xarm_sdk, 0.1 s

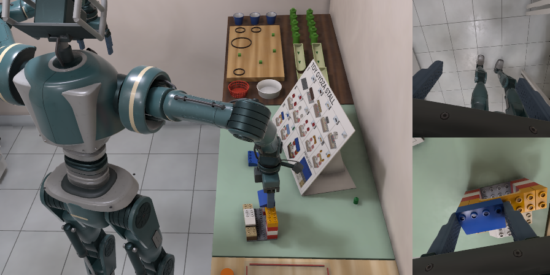R 161 -526 101, 0 -1 -100, -91 -41 0, 62. L 428 213 354, 0 0 -100, 0 -100 0, 110. Base. Camera -856 -801 1257, 69 32 -65, 37 -93 -6
right.set_servo_cartesian([161.0, -525.6, 100.7, 179.9, -0.6, -65.8])
right.set_gripper_position(483)
left.set_servo_cartesian([428.4, 213.1, 353.6, 179.9, 0.0, 0.0])
left.set_gripper_position(850)
base.move(0.0, 0.0, 0.0)

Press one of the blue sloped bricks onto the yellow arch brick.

right.set_servo_cartesian([161.0, -525.5, 101.2, 179.8, -0.6, -65.8])
right.set_gripper_position(568)
left.set_servo_cartesian([428.6, 213.3, 353.2, 179.9, 0.0, 0.0])
base.move(-0.1, -0.2, 0.0)
